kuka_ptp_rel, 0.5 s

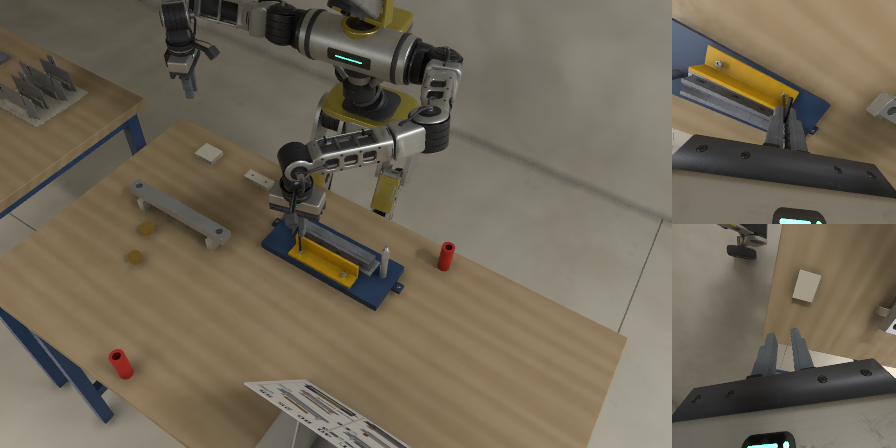R joints 107 87 -81 125 -74 110 -70, 299 -361 172, 0 0 -100, 94 34 0, 20. L joints 102 16 -100 65 102 -89 -125, 545 86 113, 1 1 -100, 12 -99 0, 4. Torso joints 361. Base. Camera 1251 502 1119, -58 -27 -77, -43 90 1

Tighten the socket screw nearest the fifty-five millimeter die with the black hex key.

R: PTP_REL {A1 -0.06, A2 0.09, A3 -0.04, A4 0.10, A5 -0.06, A6 -0.10, A7 -0.02}
L: PTP_REL {A1 0.22, A2 0.08, A3 1.19, A4 -0.23, A5 -0.27, A6 -1.01, A7 -23.56}
L: GRIP(0.3)
